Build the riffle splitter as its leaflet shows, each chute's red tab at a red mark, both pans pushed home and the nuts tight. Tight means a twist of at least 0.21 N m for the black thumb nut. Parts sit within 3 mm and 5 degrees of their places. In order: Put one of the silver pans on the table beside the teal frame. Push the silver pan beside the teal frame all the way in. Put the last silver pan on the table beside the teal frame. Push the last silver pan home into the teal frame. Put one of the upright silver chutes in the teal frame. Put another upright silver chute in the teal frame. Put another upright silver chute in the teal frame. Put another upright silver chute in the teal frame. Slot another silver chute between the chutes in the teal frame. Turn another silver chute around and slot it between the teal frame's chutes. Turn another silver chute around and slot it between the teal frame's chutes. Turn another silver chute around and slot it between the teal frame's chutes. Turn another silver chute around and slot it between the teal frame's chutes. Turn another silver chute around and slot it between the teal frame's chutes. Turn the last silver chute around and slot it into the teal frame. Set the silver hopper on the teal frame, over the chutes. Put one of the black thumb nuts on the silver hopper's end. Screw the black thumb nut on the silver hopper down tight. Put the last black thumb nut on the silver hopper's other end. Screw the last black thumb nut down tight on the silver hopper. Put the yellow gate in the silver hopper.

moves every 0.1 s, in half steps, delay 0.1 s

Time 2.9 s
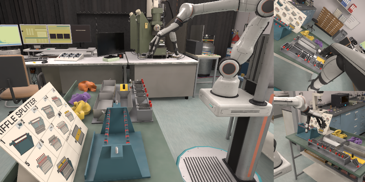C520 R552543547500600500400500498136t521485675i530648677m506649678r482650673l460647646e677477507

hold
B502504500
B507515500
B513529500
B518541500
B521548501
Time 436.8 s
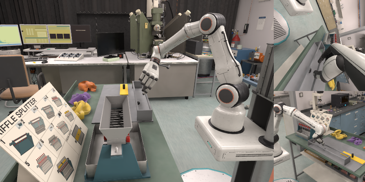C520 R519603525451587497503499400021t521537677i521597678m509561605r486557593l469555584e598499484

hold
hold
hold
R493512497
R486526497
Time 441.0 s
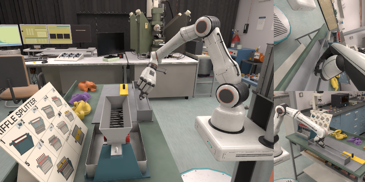C520 R515610525451587498504500400010t521544677i522587679m509563590r485560581l469559573e595501487

R516468499t501512497i502487496
R510484501t501514496i502486496r500500499
hold
Rt501511497i501488497m500501499
R501498497t501507499i501492498
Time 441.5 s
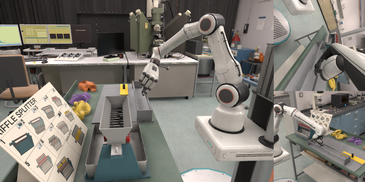C520 R519604525451587497504499400009t521545676i522587679m509563590r486561580l469559572e598499485

R502494499t501506499i501493498m500500501l500500501
R506482498m500499502r500500501
R511466498t500507498m500499503l501499502
R505448492503496501500r500499502
R494442487506490501500i501492498
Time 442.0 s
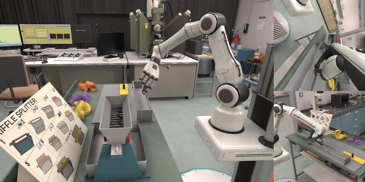C520 R520600525451587497504499400010t522544677i522587679m510563591r486561581l469559574e599498483

R484450482509480503500t500509498i501491498r500500499
R479464478513470506500t501510498i502489497m500501499l500501499
R474470474514466507500t501511497i502488496m500501498r499501498l500501498
R474474471514468507500t501512497i502487496
R473476470516468506500t501513496i501486496
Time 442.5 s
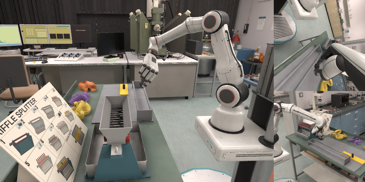C520 R515588520448585496525510404009t521545677i522587679m510564591r486560581l469559573e599496478

R473476470517466508500t501514496r500501499
R473476470514466507500i502486496
R475478469512466507500t501512497m500500499
R473482470513466508500
R475484469513466508500
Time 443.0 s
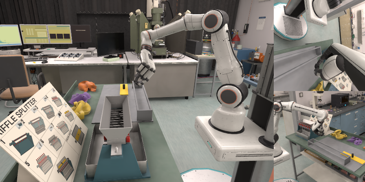C520 R507582512444583490552526419009t521545676i522587679m510564590r486561580l469559572e597496474

R475484469513466508500
R477486468512466507500
R475486466512466507500
R475486466513466508500
R477486465513466508500
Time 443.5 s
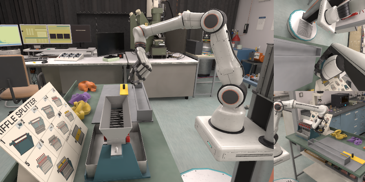C520 R500578503443580481573539444009t521545676i522587679m510564589r486561580l469559572e594496470

R478484466510466508500
R477486465509466506500
R478488462510466508500
R478488462510466508500
R481486463512466507500
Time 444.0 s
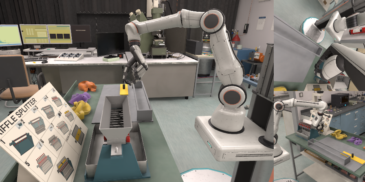C520 R493575492445578470583549475009t521545676i522587679m510564589r486561580l469559572e592496467

R479486461510466508500
R481486460510464508500
R482488461509464506500
R481488460509466506500
R483488459509466506500
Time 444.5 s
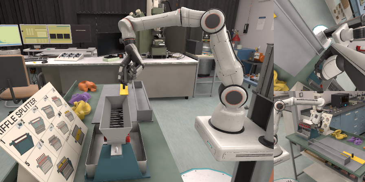C520 R488571481452578460583555509009t521545676i522587679m510564589r486561580l469559572e589496463

R484488458509464506500
R484488458509464506500
R484490458509466506500
R486488457509464506500
R486488457509464506500
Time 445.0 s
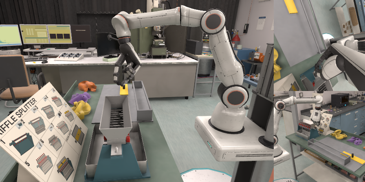C520 R483569469463580452571557540009t521545676i522587679m510564589r486561580l469559572e587496459

R488488455509464506500
R488490455509464506500
R489488454508464505500t501512497i502487496
R491490453508466505500t501510497i502489497
R491490453508466505500i502490497
